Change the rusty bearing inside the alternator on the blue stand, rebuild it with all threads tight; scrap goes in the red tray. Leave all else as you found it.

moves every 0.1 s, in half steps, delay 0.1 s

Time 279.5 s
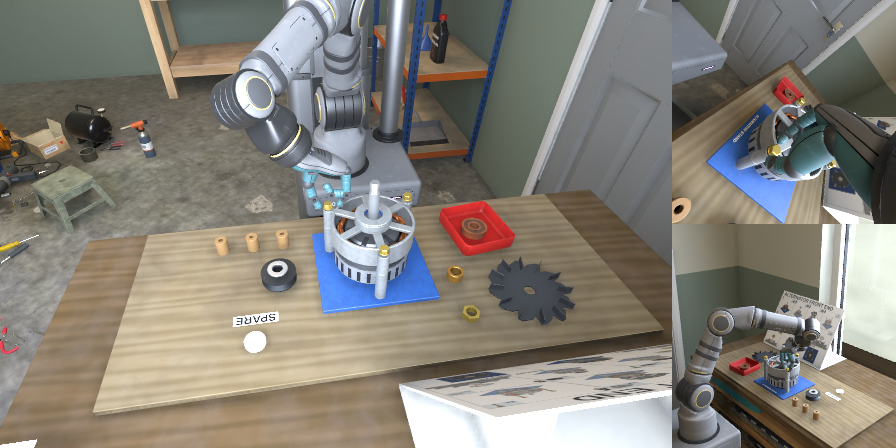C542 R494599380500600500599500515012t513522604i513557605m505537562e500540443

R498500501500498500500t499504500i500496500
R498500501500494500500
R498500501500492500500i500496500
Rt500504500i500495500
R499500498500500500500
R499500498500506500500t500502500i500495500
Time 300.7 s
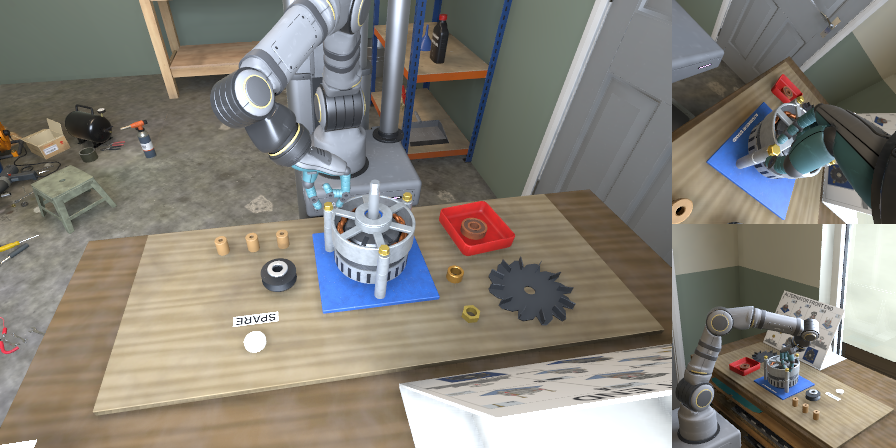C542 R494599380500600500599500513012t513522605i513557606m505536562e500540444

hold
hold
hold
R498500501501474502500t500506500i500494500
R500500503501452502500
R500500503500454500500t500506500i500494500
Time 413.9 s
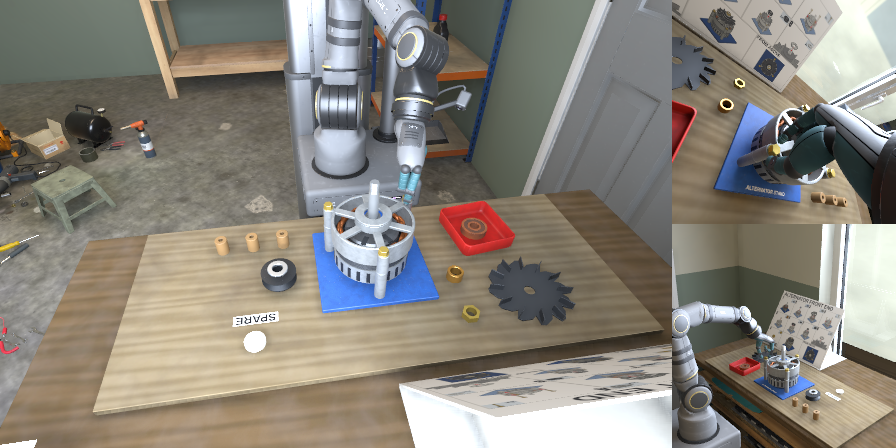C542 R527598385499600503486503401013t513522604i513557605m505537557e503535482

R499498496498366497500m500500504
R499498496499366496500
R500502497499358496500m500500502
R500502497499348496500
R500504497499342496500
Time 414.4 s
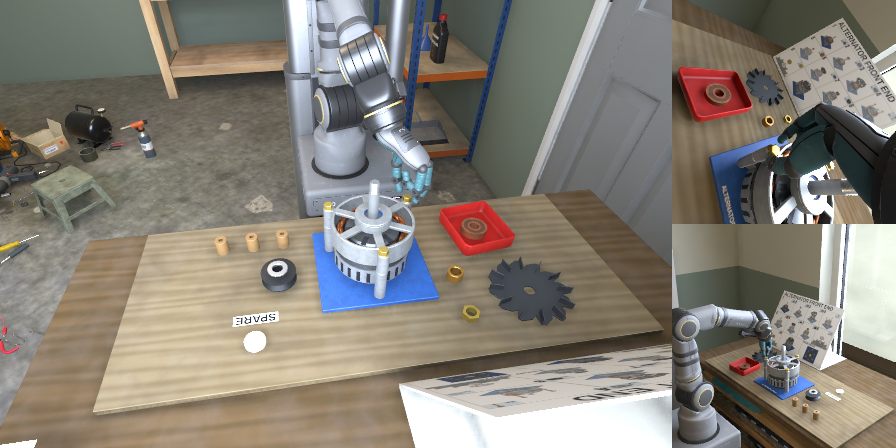C542 R526598385498600502572502430012t513522604i513557605m505536562e495534475

R500504497499350496500
R502504499501392494500
hold
R500502500
hold
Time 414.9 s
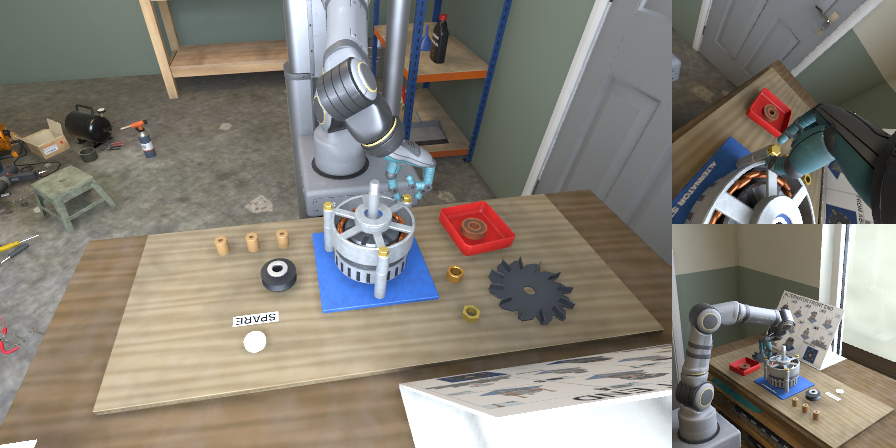C542 R527599384500600500599500511012t513522604i513557605m505536562e503536455

hold
R499500498500498500500
R499500498500490500500t500504500i500495500
R499500498500482500500
R500500500501482502500i500495500
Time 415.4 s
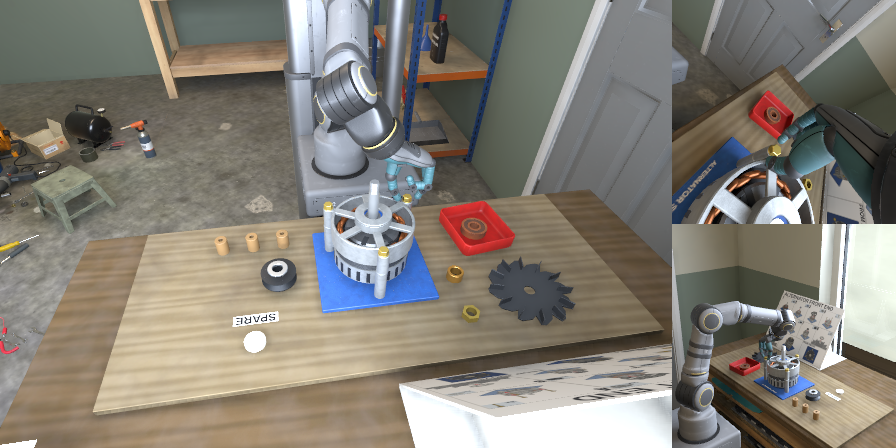C542 R527599384500600500599500514011t513523604i513557605m505536562e503536454

R500500500t500503500i500495500
R500500500500498500500t500503500i500495500
R499498498500508500500t500503500i501495500
R499498498500518500500t499500500i500499499
R499498498500534500500t500504499i501494498m500500499
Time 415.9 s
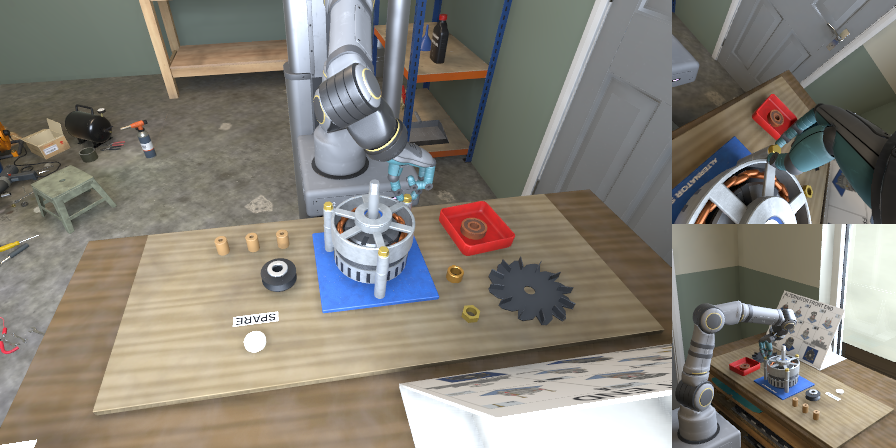C542 R527599384500600500598500521004t513527604i513550606m505536562e504537452

R499500498500572500500t501509497i502489496m500500497
R498498501498612501500t501513496i502486495
R498498501498642501500m500500497
R498498501498654501500t502512496m500500497
R499498498497650500500
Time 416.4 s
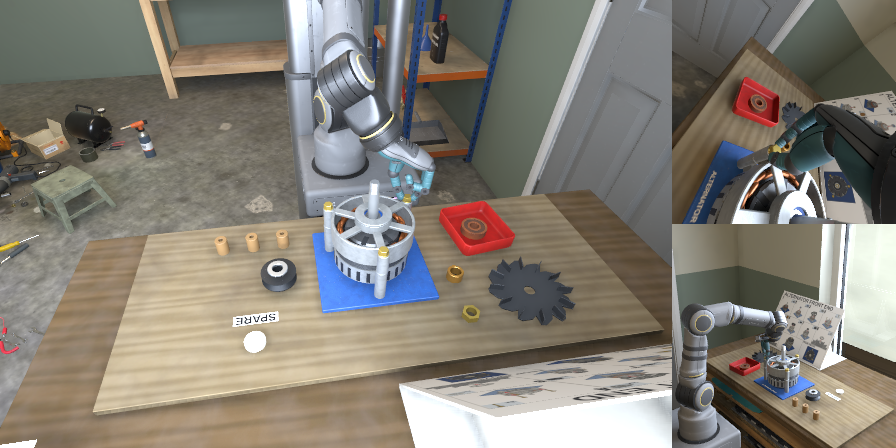C542 R527599384498600501595502468002t512528604i513549605m505537559e498534465

R499498498497640500500m500500497
R499498498494632499500
R499498498496630501500
R499496498496630501500m500500498
R499496498498638501500
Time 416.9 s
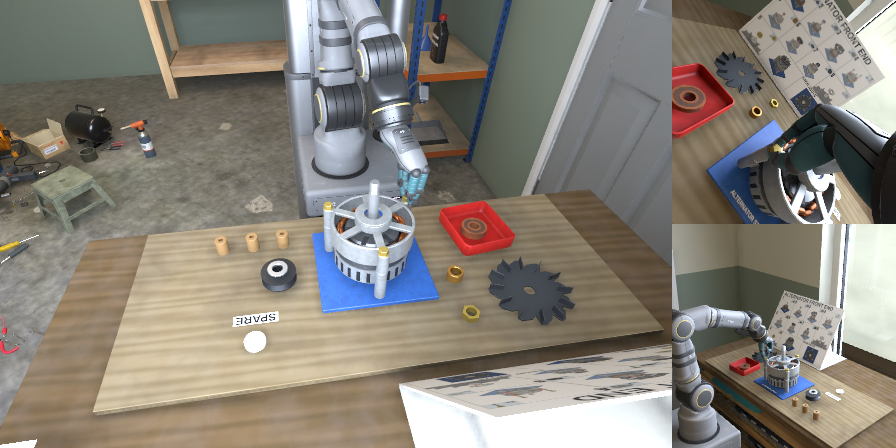C542 R527599384500600502526502403002t512529604i513549605m506537556e497535482

R497496500497646502500
R497498500497654502500m500501498
R498498501495658504500
R500498500497660502500
R500498500498656504500
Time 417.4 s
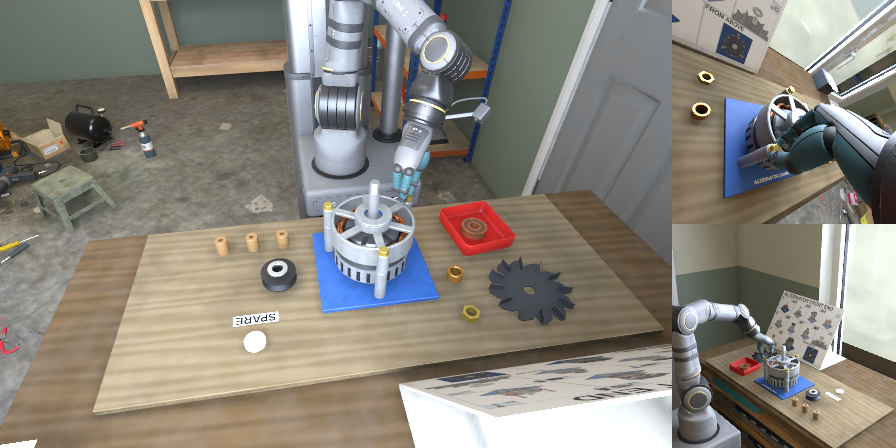C542 R526599384501600502433502426002t513529604i513549605m506538553e505534472

R500498500498618504500
R500498500501570504500
hold
hold
hold
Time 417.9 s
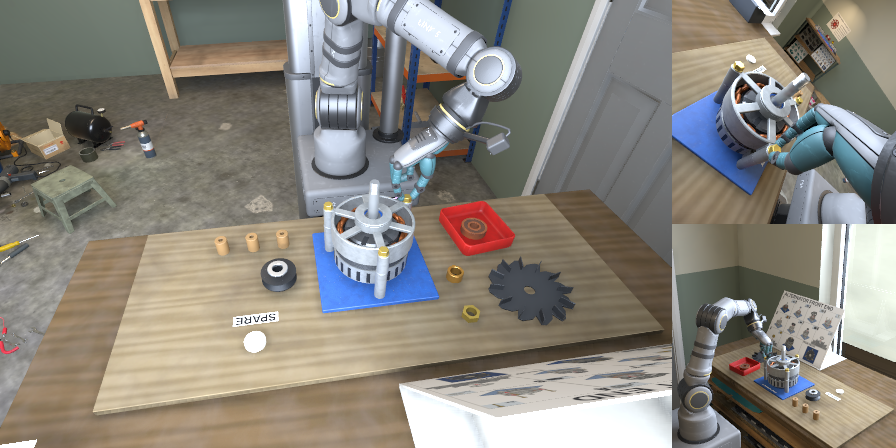C542 R527599385500600500400500490002t512529604i513549605m506538553e503538449

hold
hold
R499498498
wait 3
R499498498500492500500t502507498i501491497
R499498498500476500500t500502500i500498500
R499496498500434500500t500499500i500501500
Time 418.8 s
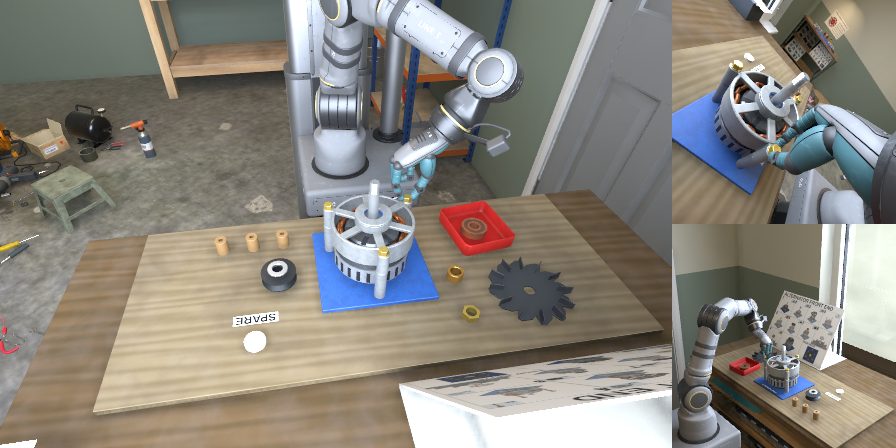C542 R526599384500600501400500490002t512528604i513549605m506538553e503538449

R499492498502392499500t500499500i500501500
R497492500502360499500t500498499i500502499
R498492501500348500500t500498500i500502500
R497494500499344498500t500495500i500505499m500500502
R499494498499346498500i499505500m500500503
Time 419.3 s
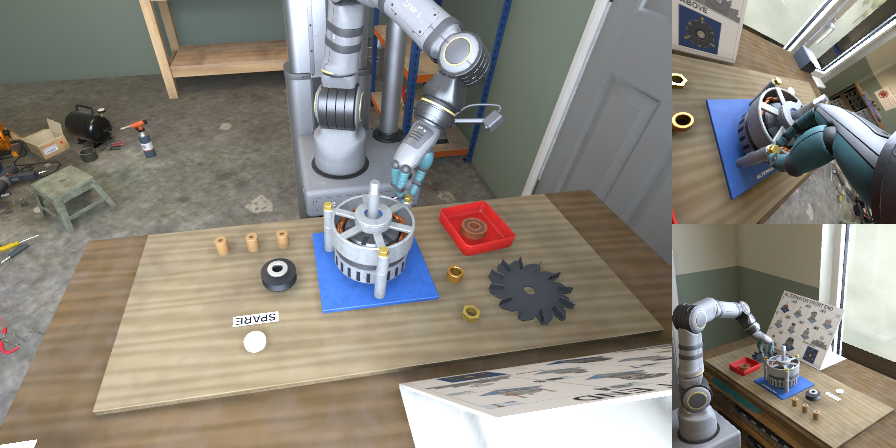C542 R527598384500600502430502429007t512526604i513552605m506538553e505534471

R499496496498352497500t501498501i500504500m500499504
R499496496496360498500i500501500m500499506
R499498496498364497500
R499498496498366497500m500501503
R499500496499364496500t500499500m500500502
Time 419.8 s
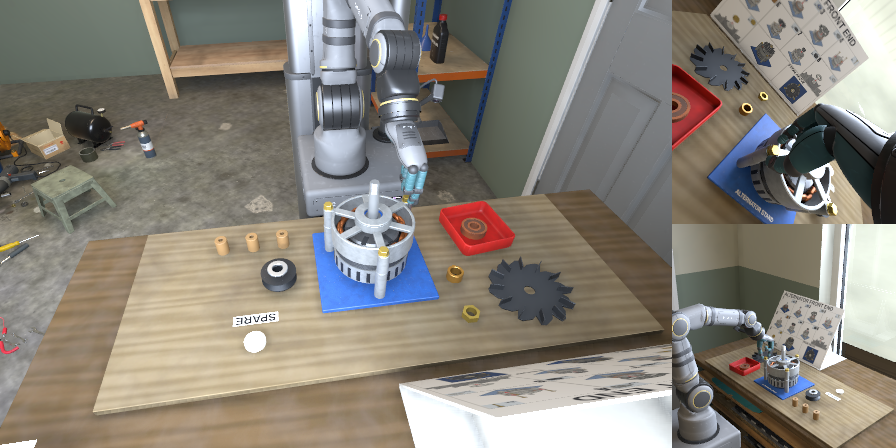C542 R527598385499600501524502403012t513522605i513557605m506536559e499535483

R500502497500358497500
R500502497500350497500
R500504497500342497500m500500502
R500506497501350494500
R502506499501392494500
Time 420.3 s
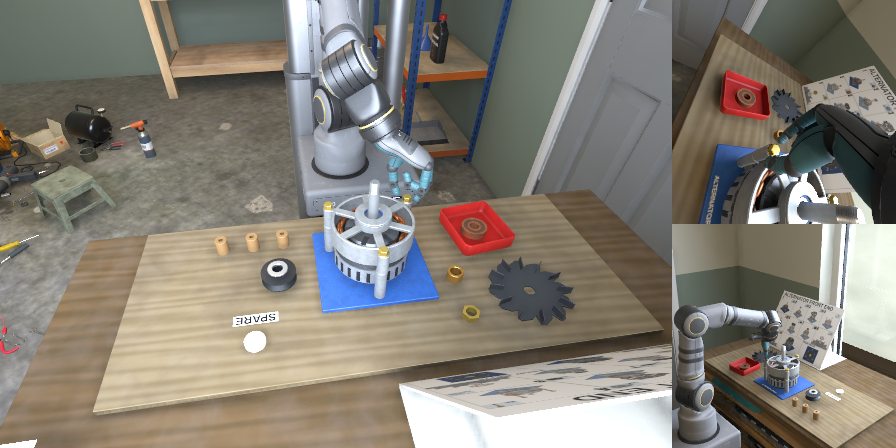C542 R526598384498600500594502467012t513522605i513557605m506536561e498534466

hold
hold
hold
hold
R499500498501498502500t500502499
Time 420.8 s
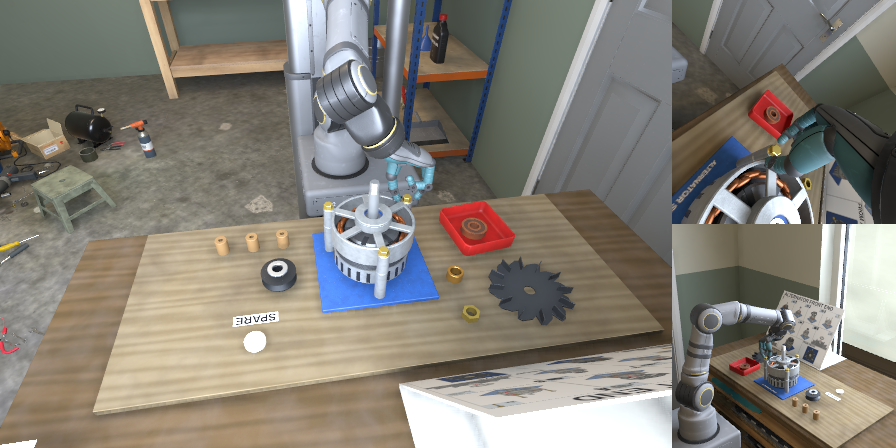C542 R527599384500600500599500513012t513522605i513557605m506537563e503536454

R500500500501490502500t500506499i500496500
R498500501501482502500t500506500
R498500501502482499500t500504500i500496500
Rt500503500i500496500
Rt500504500i500496500
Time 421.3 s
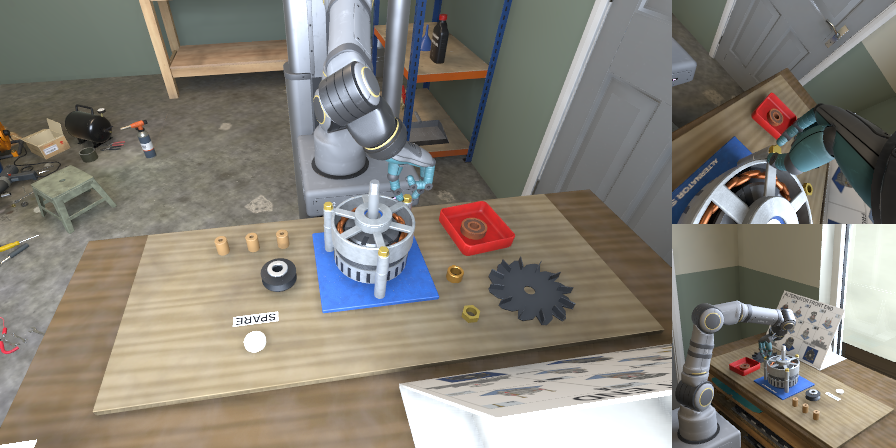C542 R527599384499600500598501520005t513527604i513553605m506537563e504537452

R500500500500500500500i501496500
R500500500500504500500t500501500i500499500
R500500500500508500500t500506498i501493498m500500499
R500500500500512500500t501513495i502488495m500500497
R500500500500522500500t502516494i503485494
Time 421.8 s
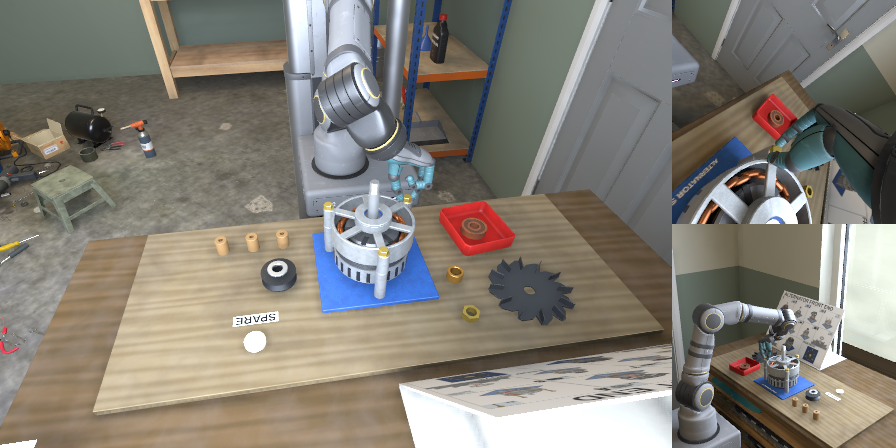C542 R527599385500600500598500521003t513528605i513550606m506537563e504537452

R499500498500560500500m500500497
R499500498500598500500t502516494i502486494m500500497
R500500500500620500500
R500500500498620501500m500500497
R500498497498606501500
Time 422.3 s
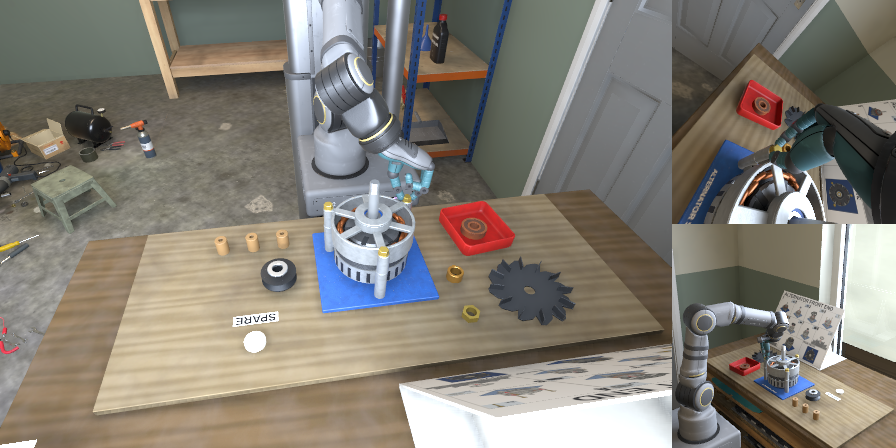C542 R527599385499600501597501476001t512529604i514549605m506537558e499534463

R500498497497588500500
R500498497499558498500t505516495m500500498
hold
hold
Rt506517494m500500498
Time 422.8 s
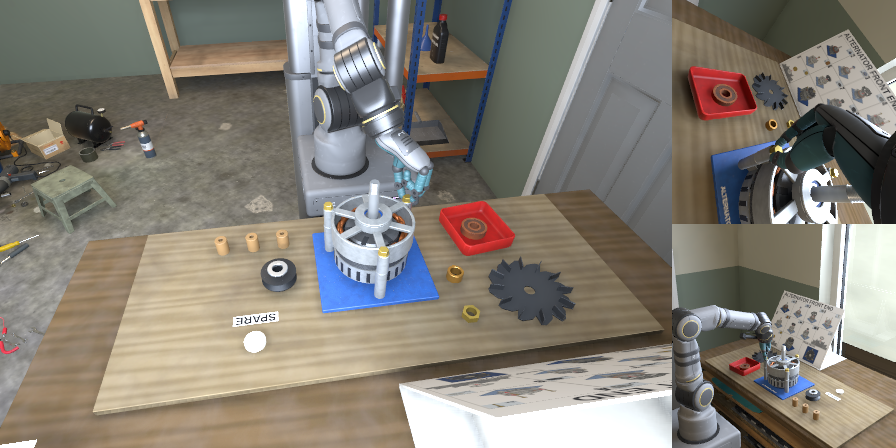C542 R527599385500600500570500428001t511529604i513549605m506537555e494534476

R499500498
hold
Rt503509498i501493498
Rt499500500i500499500m500500501
Rt500499500i500501500
Rt500498500i500501500
Rt501498500i500502500
Rt501498500i500503500
Rt501495500i499506500m500499502
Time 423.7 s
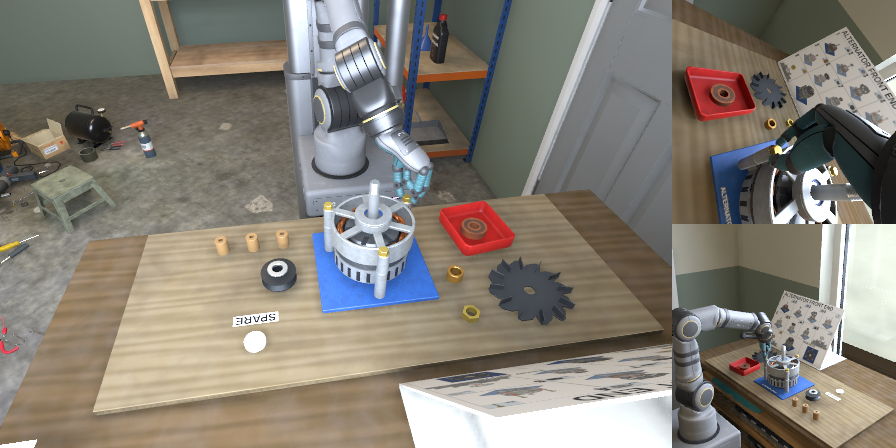C542 R527599384500600500569500428006t510526605i513551605m506537554e494534476

Rt501496500m500500504
R499500498t502497500i500503500
Rm499500502
Rm499500502
hold
Rm500500502
R499498498m500500502
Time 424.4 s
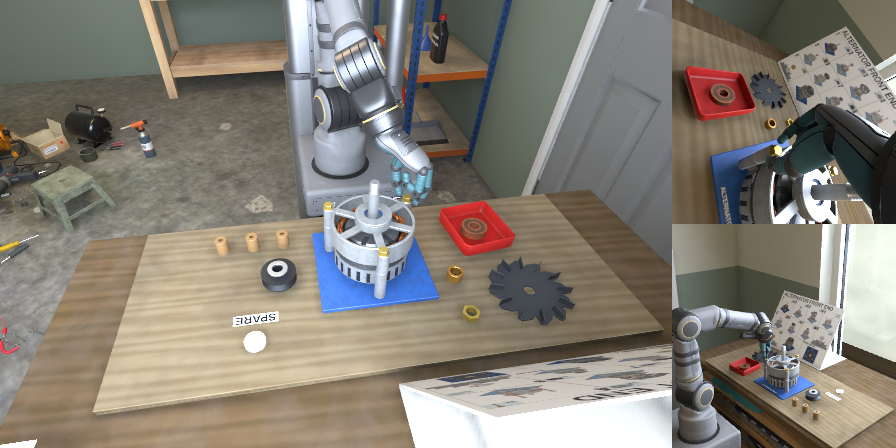C542 R527599384500600500569500428012t513522605i513557605m505536559e494534476

R499490498
R499478498m500500502
R500468500m500500502
R499466498
R497472500
R499482498
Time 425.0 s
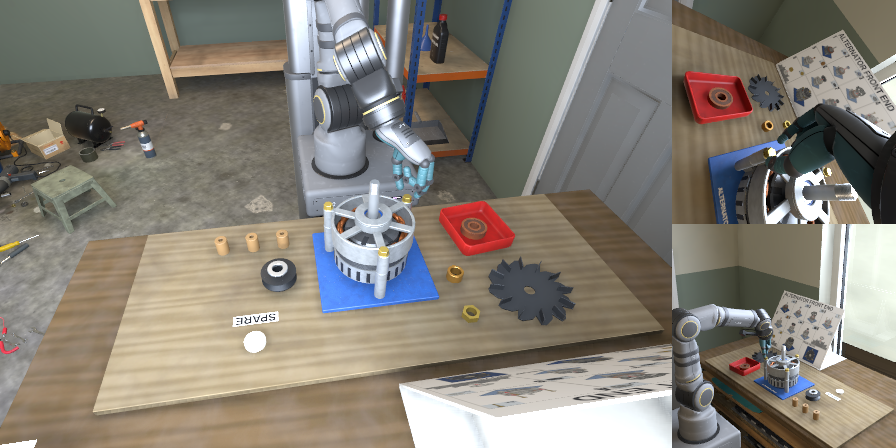C542 R527595385500600500569500428012t513522605i513557605m505536562e494534477

hold
hold
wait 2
Rt500499500i500502501m500500501
Rt500492501i500510502m500501510
Rt500481501i501519501m499512529
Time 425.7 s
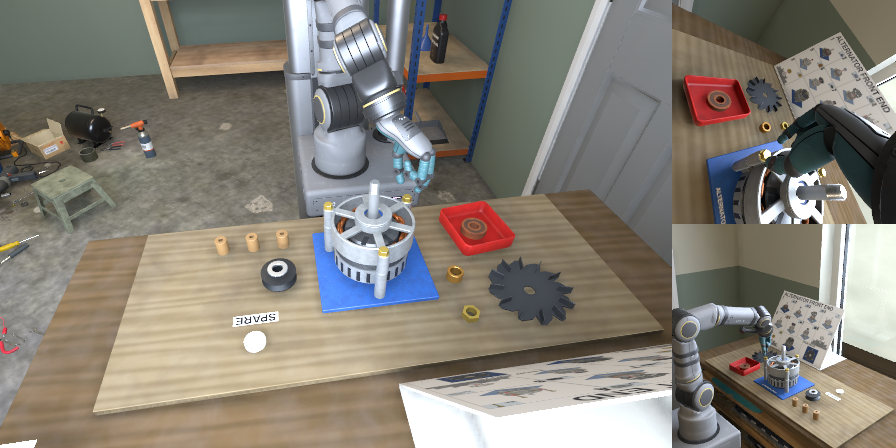C542 R527593384500600500569500428012t513522605i513557605m505536562e494534477

Rt500473499i504525499m498532539
Rt500475498i505522498m500547532
Ri506515497m501539515
Rm502526502
Ri502502499m501512499
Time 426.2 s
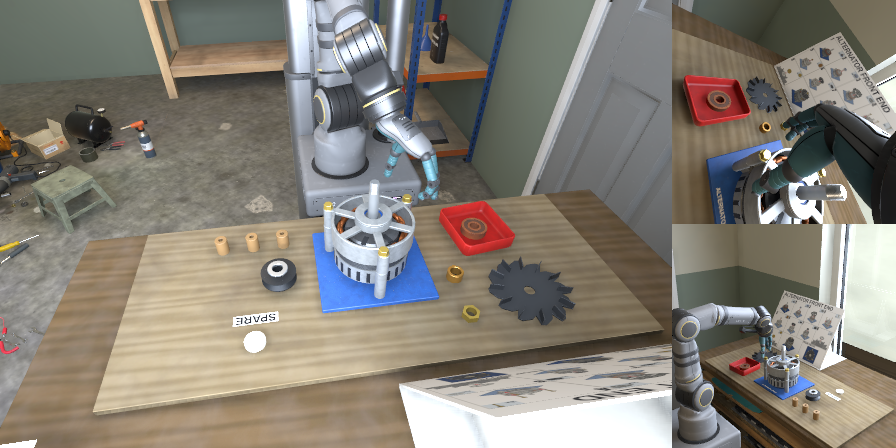C542 R527593384500600500569500428078t512492604i518587605m504578606e494534477

hold
hold
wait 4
R506484491500512500500t500505501i500497501m500497500
R516472481500528500500t500511501i500488501m500492500
R535476460501558502500t500515501i500484501m500487500
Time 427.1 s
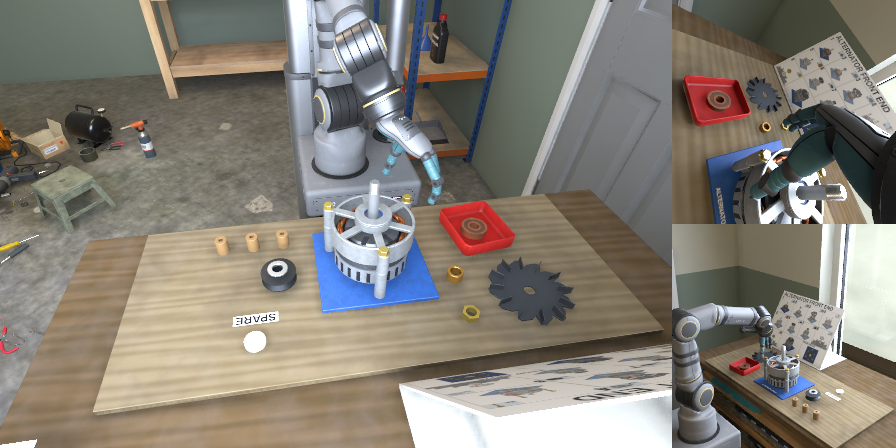C542 R527593384500600501568500427081t513491604i520588604m505589605e494534477

R554492441501582502500t500512500i500486500m500487500
R573506420498588501500t500511500i500488500m500487500
R583516410494576499500t500505500i500494500m500488500
R578536417494552499500t500506500i500494500m500495500
R562560433496530498500t500505500m500495500
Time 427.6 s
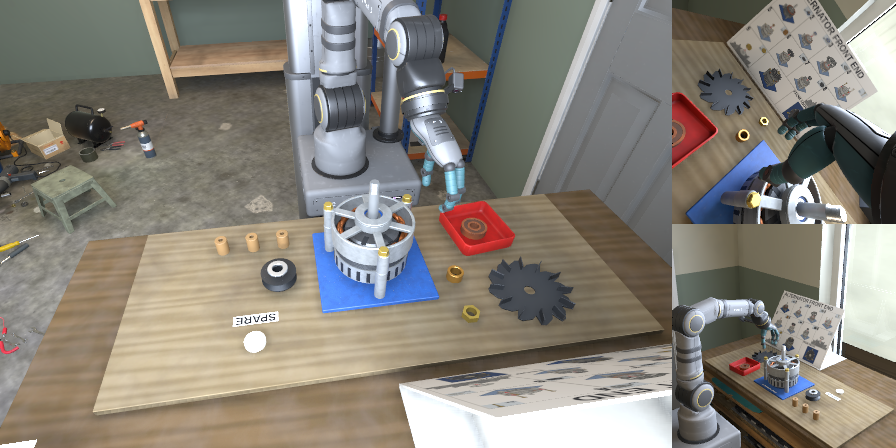C542 R537591373499600502527502404048t513509605i520568605m505570605e500534469

R540588456i500498500m500499500
R523606474t500501500m500498500
R511602487t500503500i500498500m500499500
R504584495t501509499i500495500m500495500
R502552499t500503500i500499500m500499500
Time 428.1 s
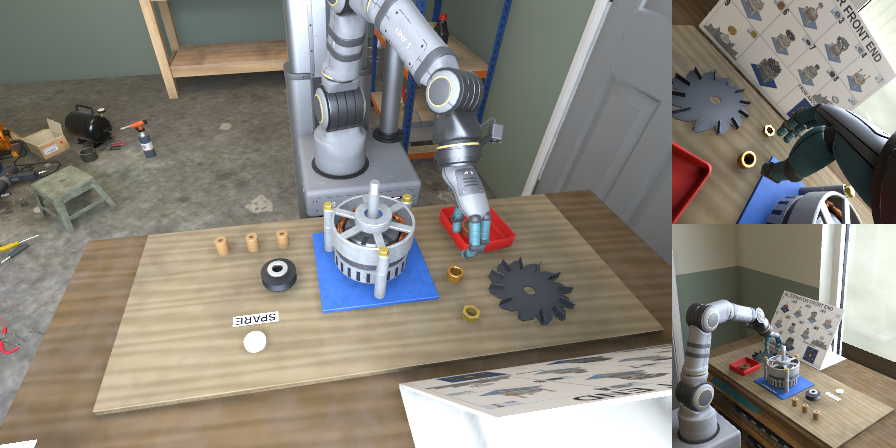C542 R546607364500600500514501401040t513513605i520565605m505566605e506536455

Rt500498500i500502500
hold
hold
hold
hold
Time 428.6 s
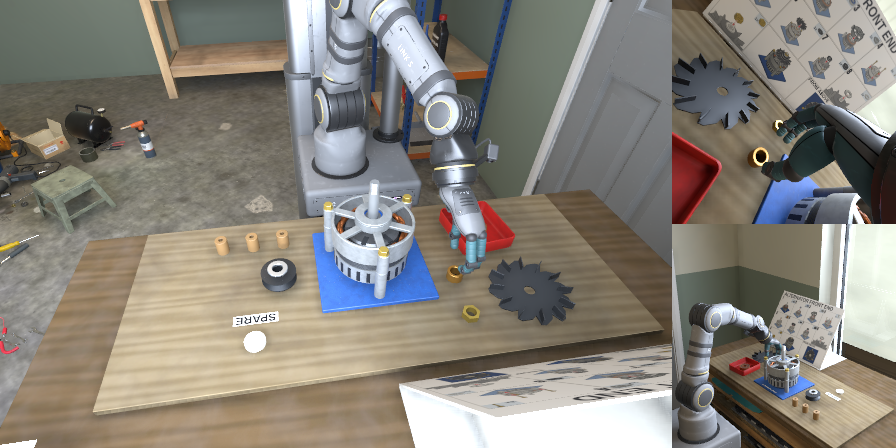C542 R547614364500600500514500401039t513514604i520565605m505565605e507537453

R499516498
R499532498500502500500
R500546500
R500546500
R500540500
R500532500
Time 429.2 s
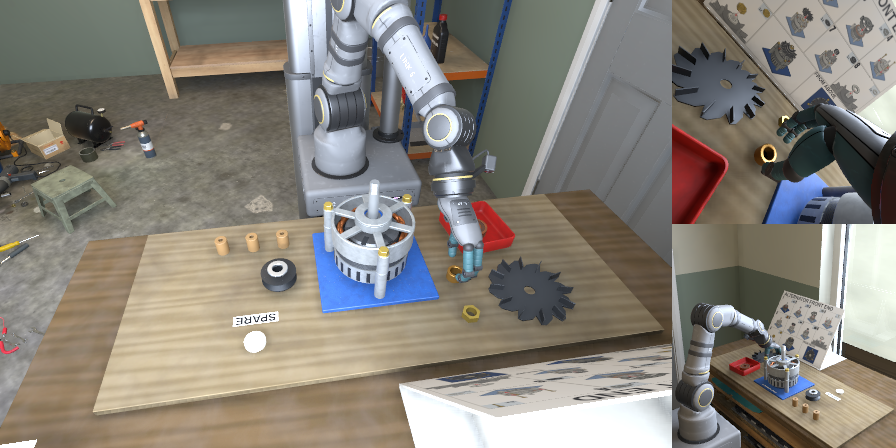C542 R547619364500600500513500401039t513514604i520565605m505565605e508537451

R500520500
hold
R497504500
hold
hold
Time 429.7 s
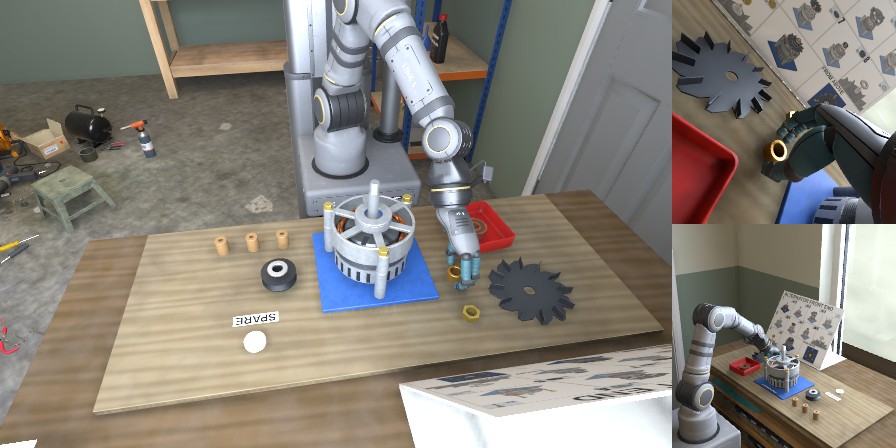C542 R547624364500600500513500401039t513514604i520565605m505565605e509538450

hold
Rt500505500i500495500m500495500
hold
Rt500505500
Rt500504500i500496500m500495500
Rt500504500i500496500
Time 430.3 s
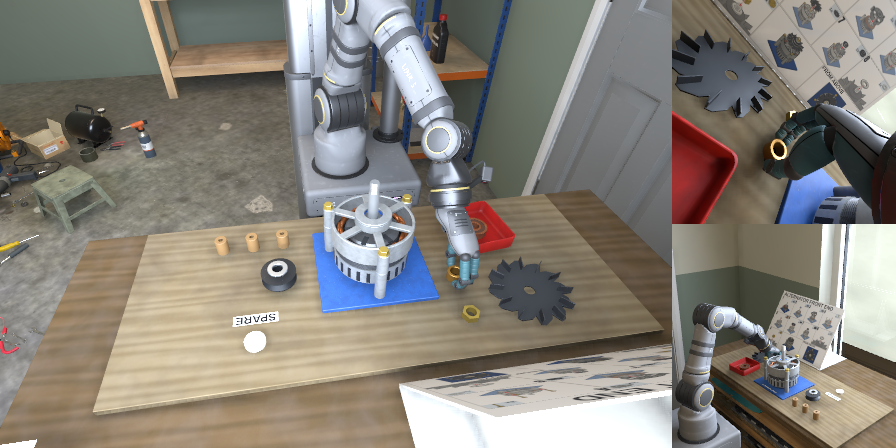C542 R547624364500600500513500401030t513518605i520561605m505560605e509538450

Rt500504500i500496500m500495500
Rt500505500i500496500m500495500
Rt499500500i500496500m500498500
Rt500499500i500496500m500501500
R500500500t500506499i500499500m500497499
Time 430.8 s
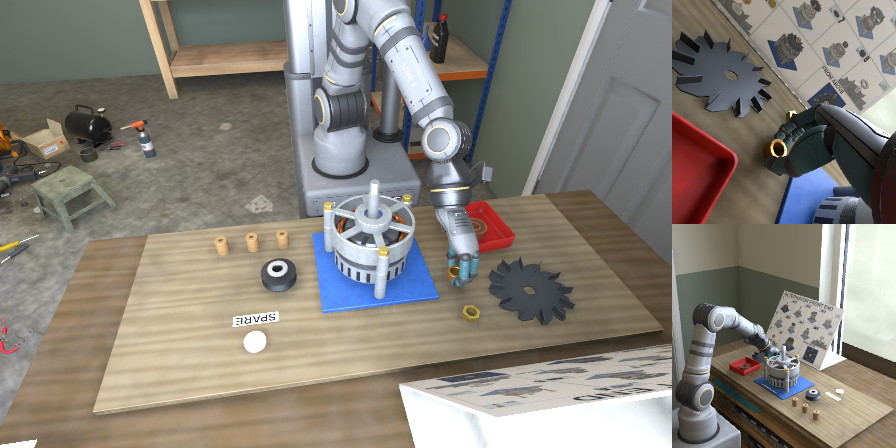C542 R547624364500600500513500401023t513521605i520556605m505556606e509538450

Rt501513497i499498499m500495498
hold
R499494498t501511497i499497499
R499482498i500495499m500494498
R499460498
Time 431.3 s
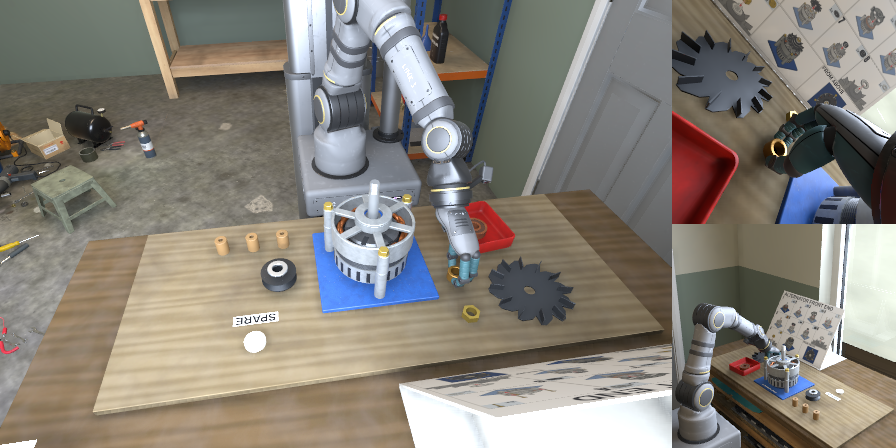C542 R547624364500600500513500401021t513523604i520556605m505556605e509538450

R497432500
R492406503t501511498m500493498
R484384505
R471372508t501512497i499495498
R455368510i499494498
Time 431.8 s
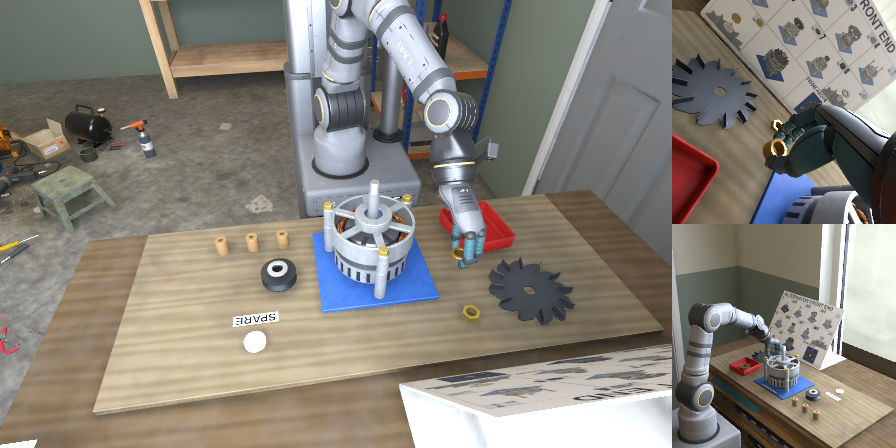C542 R546610364500600500513500401020t513522605i521555605m505555605e506536455

R439376515t501513496
R422386519t501514496m499492497
R408400522
R396410526
R391426527
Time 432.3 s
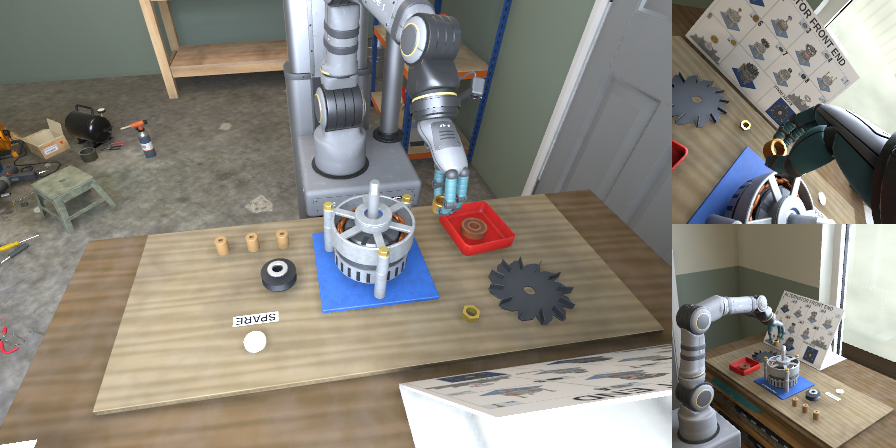C542 R534586367500600500513500401020t513523604i521555605m505555605e501534466

R394446527
R408472522
R430496516
R455510510
hold
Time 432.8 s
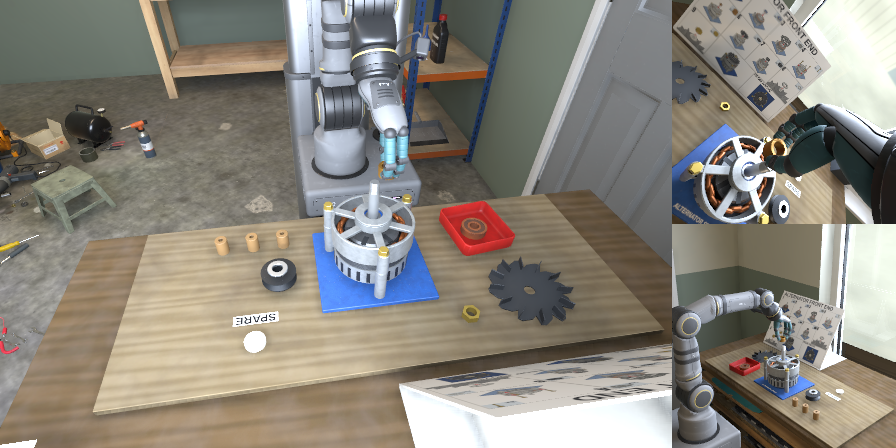C542 R514576372500600500513500401020t513523604i521555605m505555605e498534475

hold
hold
R497500500
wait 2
R499504498500500503500
R502508499498500504500
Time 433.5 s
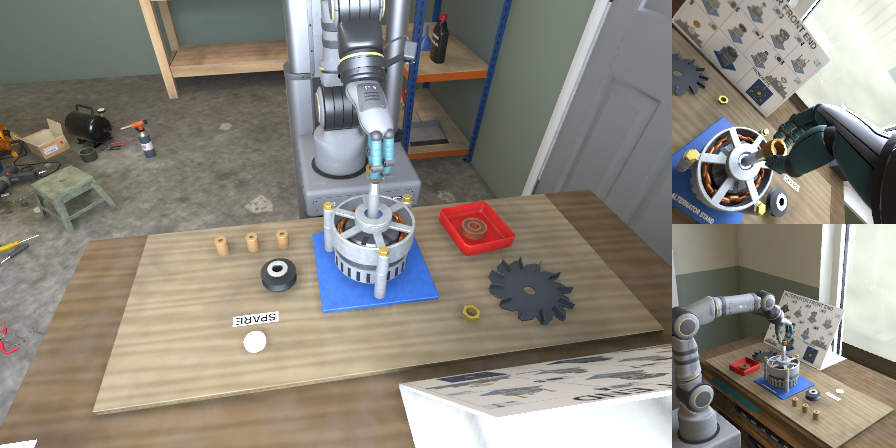C542 R511577373500600500513500401020t513523604i521555605m505555605e498534476

R502510499498500504500
R502512499
R499514498
R499514498
R499514498
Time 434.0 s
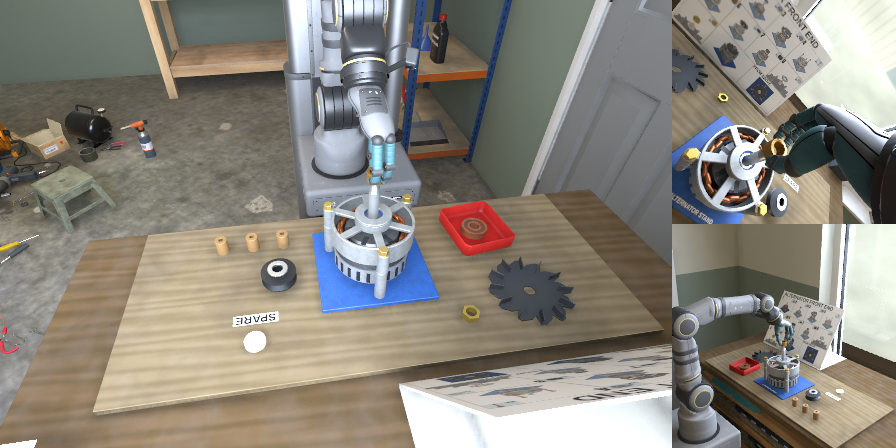C542 R511579373498600499513499401020t513523604i521555605m505555605e498534477

R499514498
hold
hold
hold
hold
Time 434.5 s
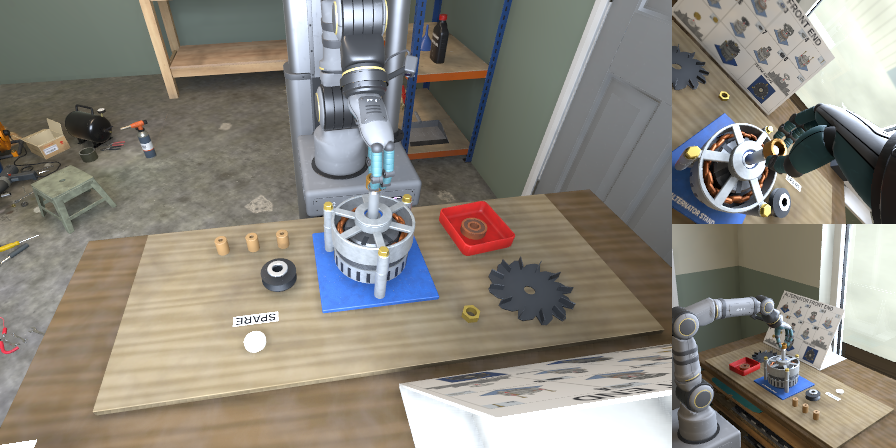C542 R511582373498600499513499401020t513523604i521555605m505555605e498534477

R500516500t502514496i498493498m501493497
R500534500
R500550500
R499556498
R499552498
R500544500
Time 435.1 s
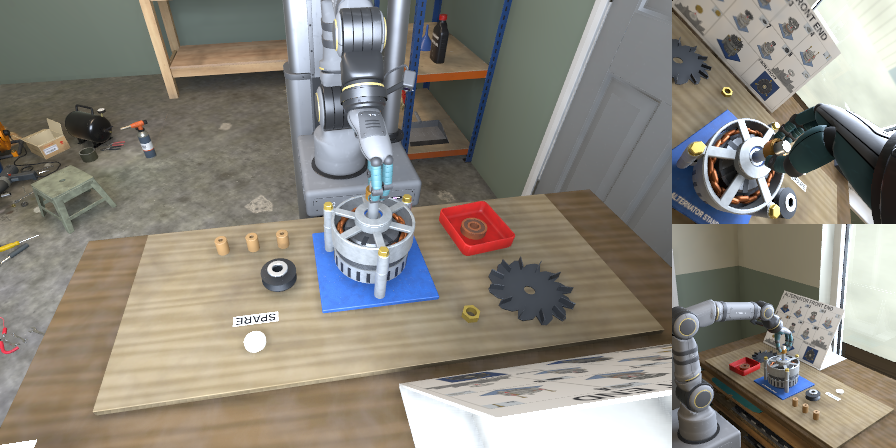C542 R511588373498600499513499401020t513523605i520555605m506555605e498534476

R500534500
R500526500
R499518498
hold
hold
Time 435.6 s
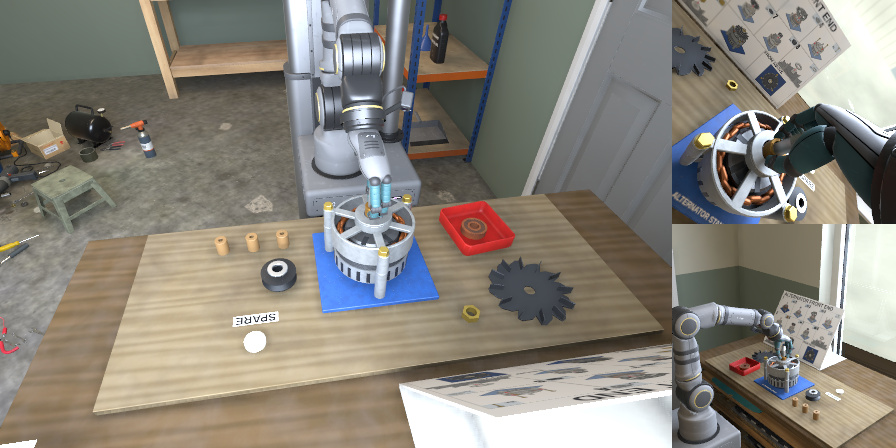C542 R511595373498600499513499401020t513523605i520555605m506555605e498534475

hold
Rt500511497i499495499m500495498
Rt500504499i500498499m500498499
Rt500499500i500501500m500501500
Rt500499500i500501500m500501500
Rt500498500i500502500m500502500
Rt500498500i500502500m500502500
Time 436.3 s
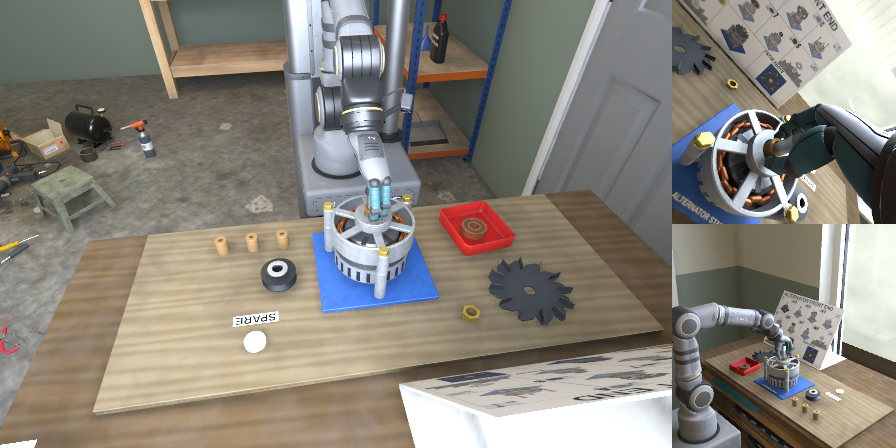C542 R511596373498600499513499401023t513521605i520557605m506556605e498534475

Rt500494500i500506500m500506500
Rt500491500i500507500m500508500
Rt500491500
Rt500492500
Rt500497500
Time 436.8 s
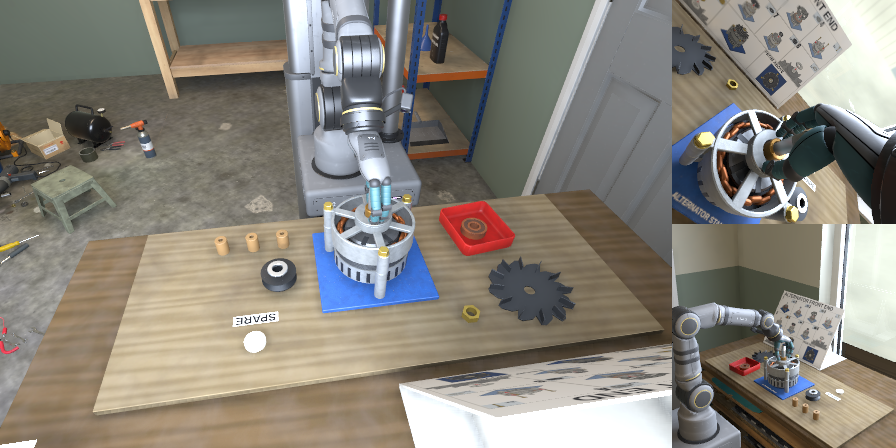C542 R511596373498600499513499401038t513514605i520564605m506564605e498534475

Rt500501500
Rt500503500
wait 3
R500496500
R500486500
R500474500
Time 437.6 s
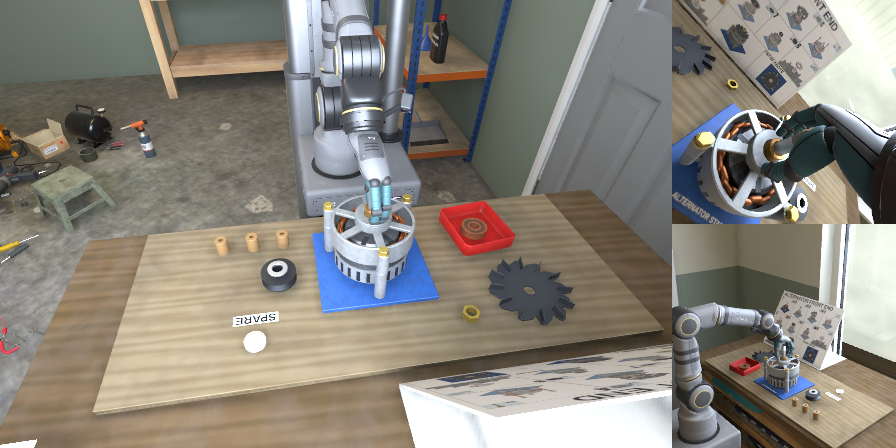C542 R511596373498600499513499401039t513513605i520565605m506565605e498534475

R499468498
R499468498
R499478498
hold
hold
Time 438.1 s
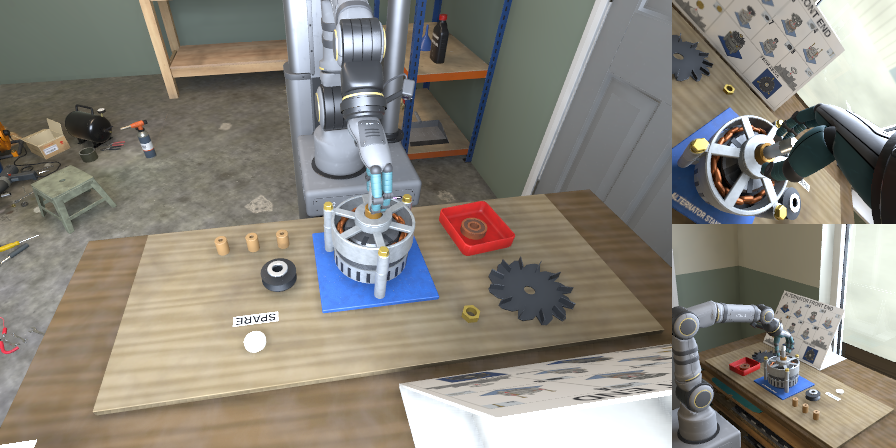C542 R511590373498600499513499401039t513513605i520565605m506565605e498534476

hold
hold
R499478498t499506500i500495500m500494500
R499452498t499511500i500489500m500489500
R502426499t500503499i500499500m500498499
R508416497t501508499i499497500m499497499
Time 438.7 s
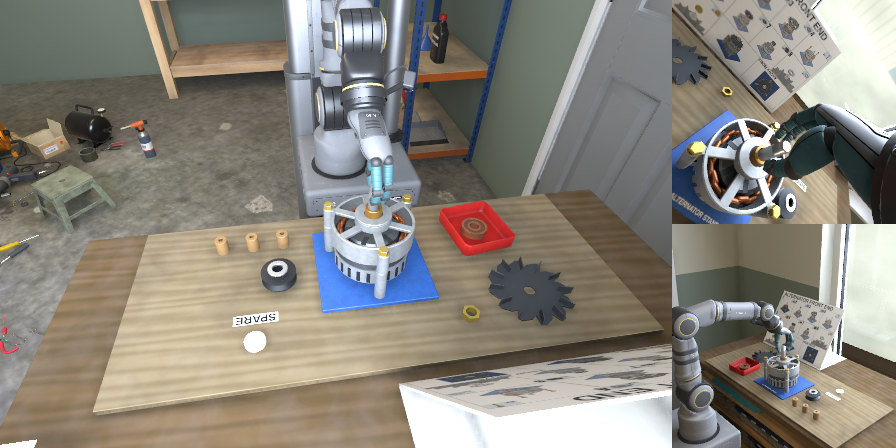C542 R511586373498600499513499401026t512519605i520558605m506558605e498534476

R530434491500504500500t500503500i500497500m500496500
R553466481500510500500m500496500
R580508474500514500500t500502500i500496500m500496500
R597538467500516500500t500504499
R606564465499518498500t500501500
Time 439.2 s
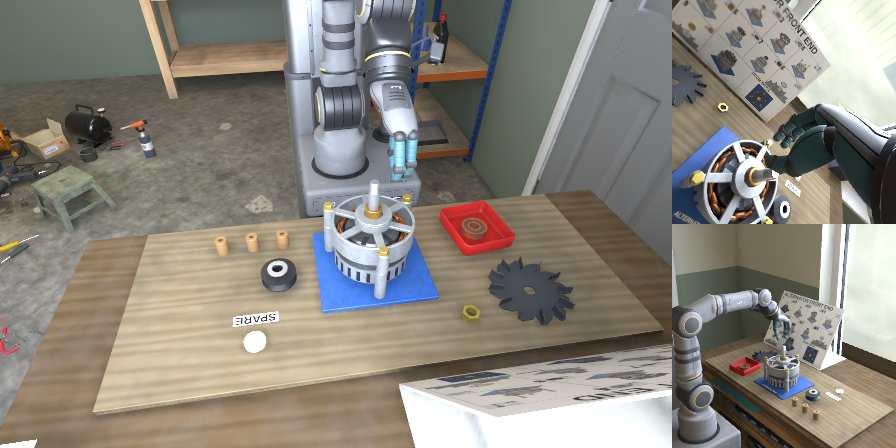C542 R520577370498600499508499400019t513524604i520555605m506555605e499534473

R606578465499518498500t500502500i500499500
R604586467499518498500t500506499i500496499m500497499
R603588468500516497500t500501500i500499500m500499500
R600592467500516497500t500505499i500497500m500497500
R598594468499516498500t500497501i500502501m500501501
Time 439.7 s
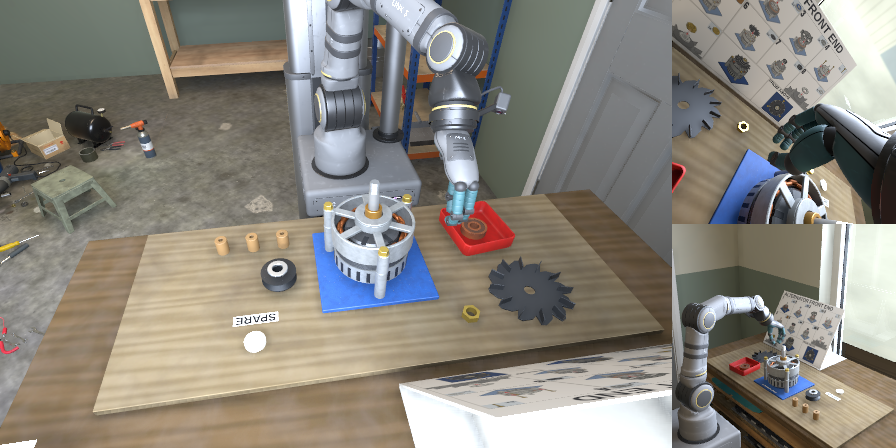C542 R541593363498600500496500400012t513528604i520552605m505553604e504535460

R594594469499516498500
R588588471499516498500i500502500
R574574476498512497500
R556556482499510498500
R533534488
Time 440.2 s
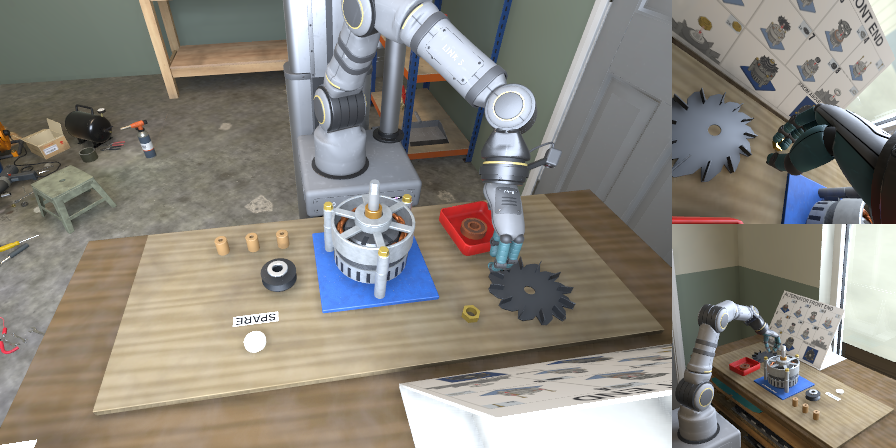C542 R559611358499600500485500401015t513526604i520553605m505553605e513541444

hold
R503504498
R499500498499500498500
hold
R497498500
hold
R498508501
